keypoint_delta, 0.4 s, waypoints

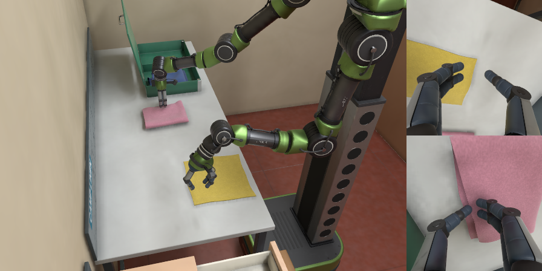R -202 1121 1576, 4 98 -20, 19 -20 -96, 7, tips 0 -13 145, 12 12 146, -12 12 146. L -7 1025 932, -5 100 -2, -92 -5 -40, 37, tips 0 28 146, 12 -27 147, -12 -27 147. Base. Camera 1953, 0 65 76, 100 -1 0

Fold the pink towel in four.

R500499505495504522501500491t500493500i500507500m500507500 L500500500503501502495500498t500500500i500500500m500500500 B500500500
